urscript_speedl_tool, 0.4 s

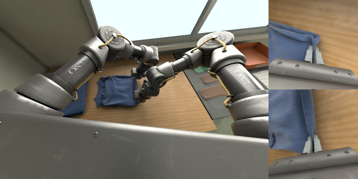R 17 597 266, -31 93 17, 95 30 13, 8. L 4 598 448, -31 94 16, 95 29 13, 8. Base. Head 6 60. Camera 618, 0 87 50, 100 0 0

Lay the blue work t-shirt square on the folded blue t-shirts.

speedl(in_tool([0.003, -0.010, -0.015, -0.03, -0.01, 0.00]), a=5) # right
rq_move(240) # right
speedl(in_tool([0.002, -0.009, -0.016, -0.03, 0.01, 0.01]), a=5) # left
rq_move(240) # left
set_base([0.000, 0.000, 0.000])
set_head([0.00, 0.00])
